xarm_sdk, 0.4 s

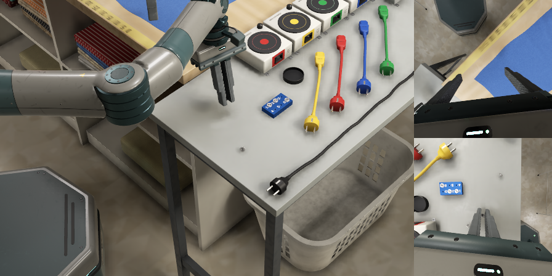R 703 -163 48, 10 -20 -98, -90 -43 0, 11. L 551 162 129, 0 0 -100, 0 100 0, 128. Camera 546 -1374 1235, 6 67 -74, 99 -13 -4
right.set_servo_cartesian([703.2, -163.1, 47.8, -179.8, -12.6, -64.9])
right.set_gripper_position(76)
left.set_servo_cartesian([550.5, 162.1, 128.8, 179.9, -0.1, -179.9])
left.set_gripper_position(850)

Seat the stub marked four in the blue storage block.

right.set_servo_cartesian([763.9, -174.7, 59.4, -179.4, -36.1, -34.4])
right.set_gripper_position(2)
left.set_servo_cartesian([550.4, 162.2, 128.8, 179.9, -0.1, -179.9])
